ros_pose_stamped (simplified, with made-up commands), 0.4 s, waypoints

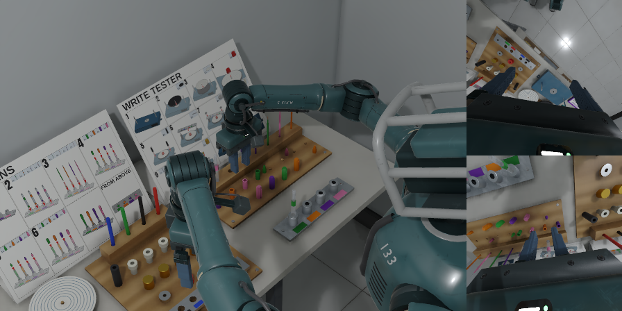R 503 -338 1015, 0 1 -100, 50 87 1, 28. L 452 110 1203, 0 0 -100, 0 100 0, 110. Base. Camera 144 819 2134, 23 -71 -67, -96 -27 -4
right_pose: {position: {x: 0.5029, y: -0.3376, z: 1.0149}, orientation: {x: 0.259, y: 0.966, z: 0.004, w: 0.000}}
right_gripper: {position: 0.0283}
left_pose: {position: {x: 0.4525, y: 0.1100, z: 1.2030}, orientation: {x: 0.000, y: 1.000, z: 0.000, w: 0.000}}
left_gripper: {position: 0.1100}
base: {forward: 0.0000, left: 0.0000, turn_left: 0.000}

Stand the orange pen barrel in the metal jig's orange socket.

right_pose: {position: {x: 0.6123, y: -0.3539, z: 0.9966}, orientation: {x: 0.259, y: 0.966, z: 0.003, w: 0.003}}
left_pose: {position: {x: 0.4527, y: 0.1103, z: 1.2031}, orientation: {x: 0.000, y: 1.000, z: 0.000, w: 0.000}}
